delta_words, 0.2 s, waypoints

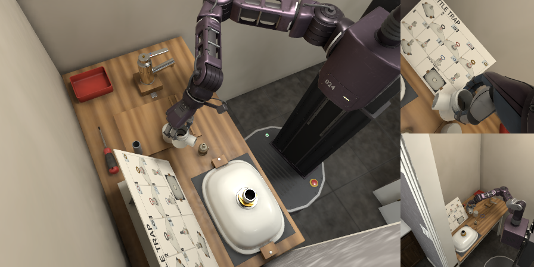R -13 807 404, -1 100 1, -79 0 -61, 42, tips 12 12 104, 20 66 105, 5 66 105, -8 35 47, -18 35 43. Camera 1021, 5 90 44, 100 -6 0

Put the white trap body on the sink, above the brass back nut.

R right 52 up 19 near 54 ccw 18 close 14t502523495i499488498m500488497r500500500l501499501
